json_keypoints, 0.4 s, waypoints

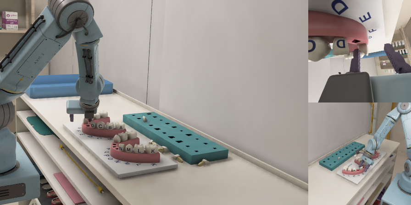R 413 110 65, 20 59 -78, -95 32 0, 53. Base. Camera -87 -1200 471, 50 84 -23, 87 -50 6
{"arm": {"points": [389.0, 38.6, 158.7, 448.1, 98.0, 65.2, 378.8, 121.7, 65.2]}, "base": [0.0, 0.0, 0.000]}

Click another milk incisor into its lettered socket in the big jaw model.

{"arm": {"points": [403.4, 22.8, 191.3, 461.2, 82.1, 97.0, 390.4, 100.3, 93.5]}, "base": [0.0, -0.7, 0.000]}
